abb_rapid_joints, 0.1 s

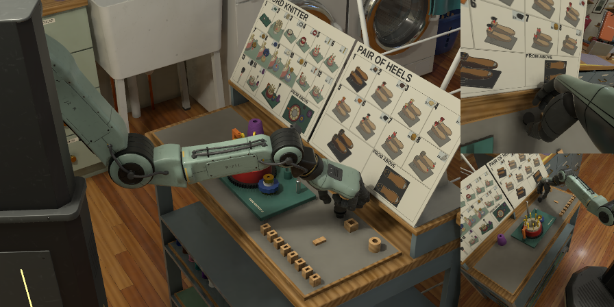R joints 86 23 74 9 -57 18, 192 -672 76, 34 -5 -94, -16 -99 -1, 42, tips 19 26 149, 31 87 150, 8 87 150, -13 48 80. Torso joints 706. Base. Camera -1246 -459 1202, 83 3 -56, 0 -100 -5
MoveAbsJ [86.1,23.0,74.0,8.9,-56.8,18.0], vmax, fine, tool0;
g_MoveTo 42.1;
Set_thumb [19.3,25.7,148.6];
Set_index [30.6,86.7,149.8];
Set_middle [8.3,87.1,149.6];
Set_ring [-13.3,48.3,80.1];
Set_torso [705.7];
Set_base [0.0,0.0,0.0];

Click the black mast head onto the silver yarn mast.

MoveAbsJ [85.8,23.1,72.3,8.6,-55.0,18.1], vmax, fine, tool0;
g_MoveTo 42.3;
Set_thumb [19.2,26.0,148.9];
Set_index [30.8,86.1,150.0];
Set_ring [-13.3,48.3,80.2];
Set_base [0.1,0.0,0.0];
